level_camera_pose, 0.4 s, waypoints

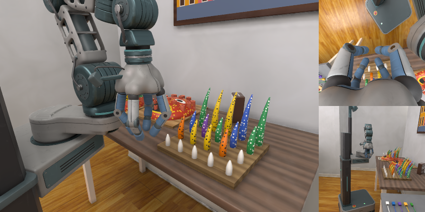R -46 200 426, 0 100 0, 23 0 97, 31, tips 0 -25 157, 25 0 158, 0 25 158, -25 0 158. Base. Camera 1203, -1 32 95, 100 3 0
R488550356500600500523500597031t500500500i500500500m500500500r500500500 B500500500

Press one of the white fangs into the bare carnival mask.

R489550356500600500523500597031i500500499m500500499r500500499 B615500499
